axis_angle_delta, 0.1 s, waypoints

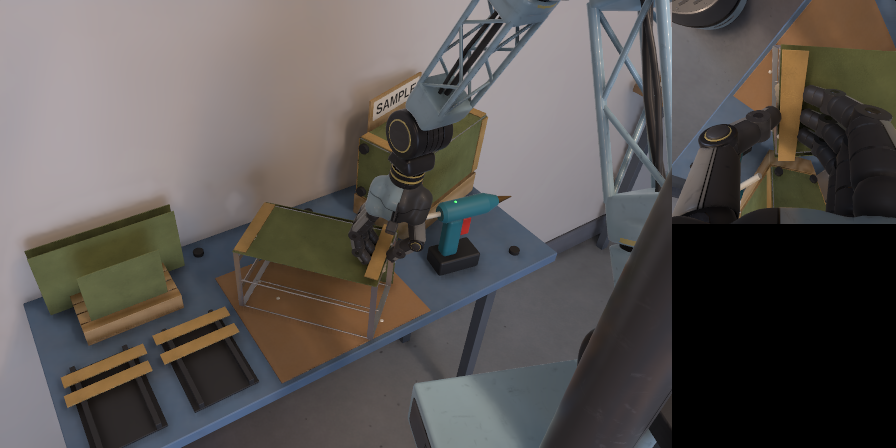R 576 154 185, 6 11 -99, 46 88 12, 22, tips 0 -16 175, 30 29 178, 0 30 178, -30 30 178. Base. Camera -243 426 986, 74 -16 -65, -19 -98 3

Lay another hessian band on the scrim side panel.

position: -0.1 -0.1 -0.2; rotation: -0.98 0.00 -0.20 0.4; gripper: 2.4; thumb: 0.0 -0.1 0.0; index: 0.0 0.1 0.0; middle: 0.0 0.1 0.0; ring: 0.0 0.1 0.0
base: -0.1 0.0 0.1
